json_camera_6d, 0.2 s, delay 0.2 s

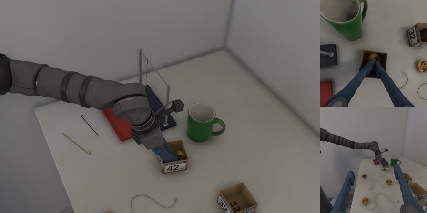R 60 284 580, -35 -60 72, 93 -31 20, 124. L 27 142 994, 39 62 68, 20 67 -72, 2. Camera 838, 4 -70 -72
{"right": {"position": [0.060, 0.284, 0.580], "rotation": [-0.100, -0.736, -0.669, 0.930, -0.308, 0.199], "gripper": 0.124}, "left": {"position": [0.027, 0.142, 0.994], "rotation": [0.900, -0.414, -0.139, 0.197, 0.668, -0.718], "gripper": 0.002}}

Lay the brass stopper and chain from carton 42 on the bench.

{"right": {"position": [0.060, 0.284, 0.580], "rotation": [-0.100, -0.736, -0.669, 0.930, -0.308, 0.199], "gripper": 0.124}, "left": {"position": [0.027, 0.104, 0.955], "rotation": [0.889, -0.433, -0.152, 0.209, 0.678, -0.705], "gripper": 0.000}}
